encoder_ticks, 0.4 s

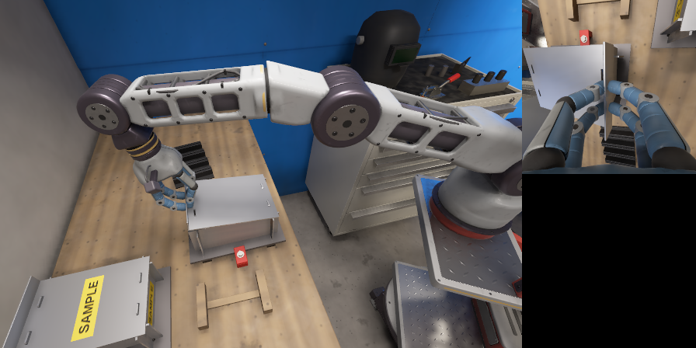R joints -19 67 27 1 101 -14, 953 233 157, -25 -7 -97, 81 53 -25, 0, tips 18 -8 146, 18 6 146, -18 5 145, -18 -7 147. Torso joints 432. Base. Camera 676 531 606, 20 -67 -71, -96 -29 0
1836,2815,2354,2057,3196,1888,0,18,-8,146,18,6,146,-18,5,145,-18,-7,147,432,0,0,2048

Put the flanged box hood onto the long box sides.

1835,2832,2353,2055,3189,1888,0,18,23,124,18,-32,120,-18,-28,123,-18,36,111,433,0,0,2048
